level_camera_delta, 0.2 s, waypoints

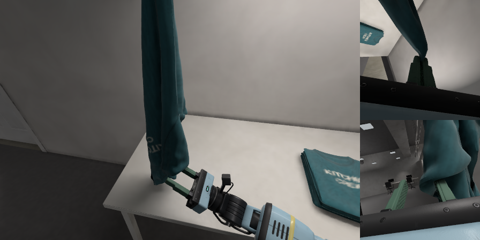R -19 406 298, -86 -39 33, 35 1 94, 52. L -28 -169 403, 43 68 60, -27 -54 80, 3. Base. Head 11 34. Camera 1457, 0 57 82, 100 0 0

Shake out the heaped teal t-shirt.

R492494503 L500500500500500500497 B500500500 E500499
